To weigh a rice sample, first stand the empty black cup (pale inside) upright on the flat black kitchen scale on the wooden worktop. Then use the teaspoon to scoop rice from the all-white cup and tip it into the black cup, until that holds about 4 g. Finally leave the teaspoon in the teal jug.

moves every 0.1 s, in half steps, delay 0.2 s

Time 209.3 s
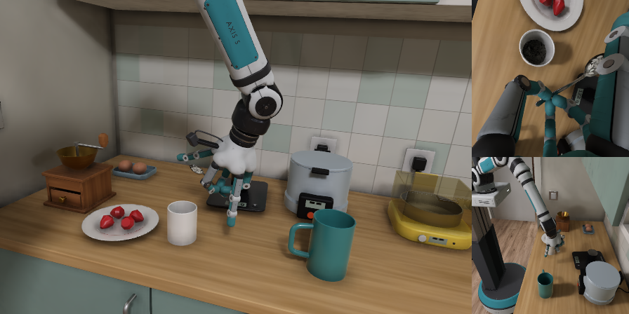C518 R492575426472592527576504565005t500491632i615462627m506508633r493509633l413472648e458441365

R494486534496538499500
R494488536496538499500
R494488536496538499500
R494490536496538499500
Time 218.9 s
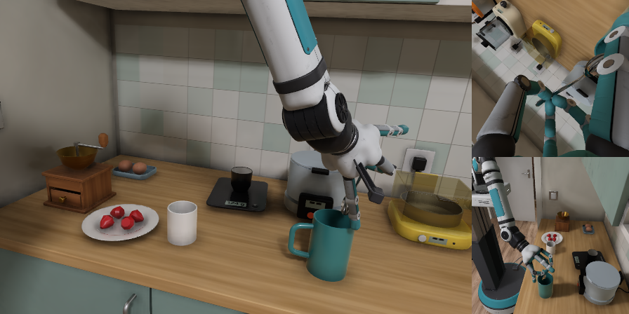C518 R564549399562547563433491574005t500491632i615462627m506508633r493509633l413472648e469436340

R493564497
R493558497
R493548497
R494538499
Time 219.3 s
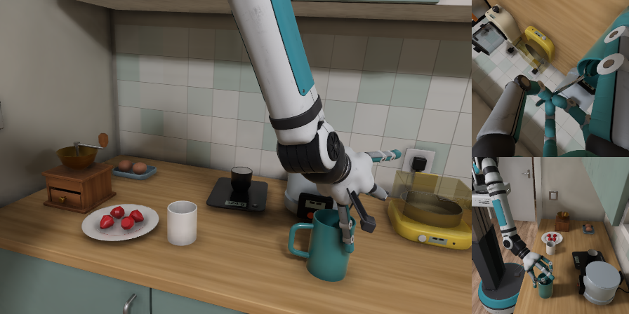C518 R564562399562547563433491574005t500491632i615462627m506508633r493509633l413472648e474446342

R496534499
R495532497
R495524497
R496516499
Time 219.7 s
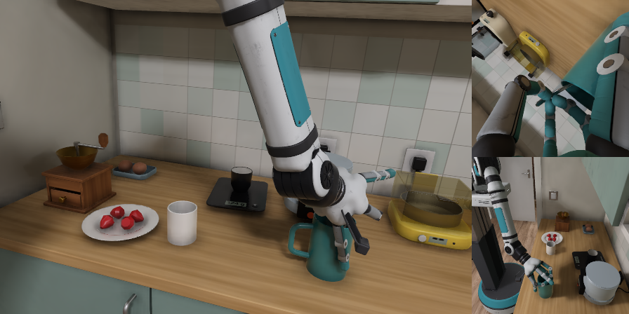C518 R563571399562547563433491574005t500491632i615462627m506508633r493509633l413472648e476452343

R496508499
hold
hold
hold
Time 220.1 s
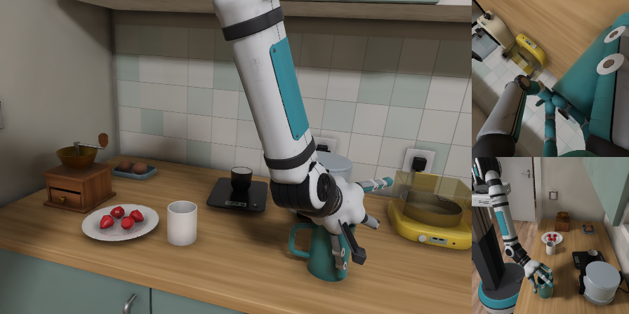C518 R563573399562547563433491574005t500491632i615462627m506508633r493509633l413472648e477455343

hold
R500498498
hold
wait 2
Rt500502498i503499497m498498498r501498498l497499498
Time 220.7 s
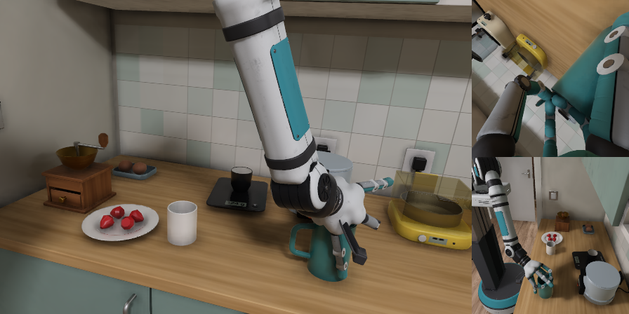C518 R563573399562547562433491574005t500491632i615462627m506508633r493509633l413472648e477455343

Rt500501500i501500499m500499500r500499500l499500500
Rt500499500i501500500m500501500r500501500
Ri499500501m501501500r499501500l499500499
Rt500498500
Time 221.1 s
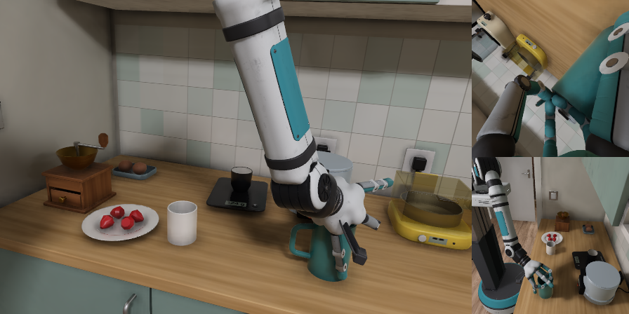C518 R563573399562547562433491574006t500491632i616462626m507509633r493509633l413472648e477455343

Rt500498500m501501500r499501500l501500500
R498496498t500495500i499501501m502503499r498503499l489496494
Rt500492500i499501502m504507499r496506499l485495491
Rm505507499r497505500l481494488
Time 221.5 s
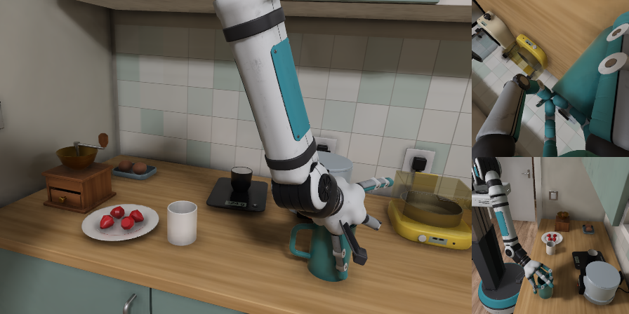C518 R563573399562547562433491574010t500488632i615462627m508510633r492511633l412471647e477455343

Ri499500501m504507500l488496492
Rm503504501l491497493
Rl494498495
Rl493498494
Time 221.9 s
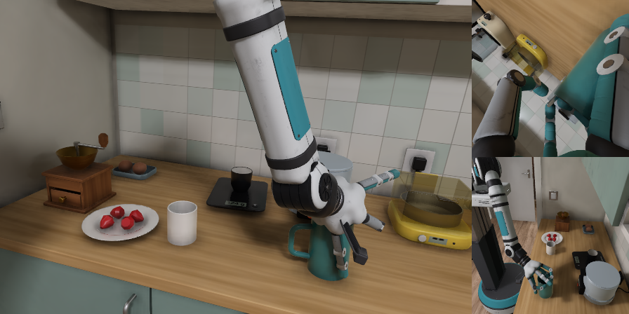C518 R563573399562547562433491574024t500481632i613463629m512517632r489515633l394466636e477455343

R498498498500500500500l493498494
Rm501500501l496499496
hold
Rm500499501l498499498
